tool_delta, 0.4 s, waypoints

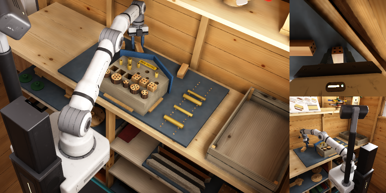R 56 1135 1511, 6 97 -22, 97 0 26, 42. Base. Camera 2049, 6 71 70, 100 -9 0

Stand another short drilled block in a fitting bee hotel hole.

R500500501500500500458 B500500500
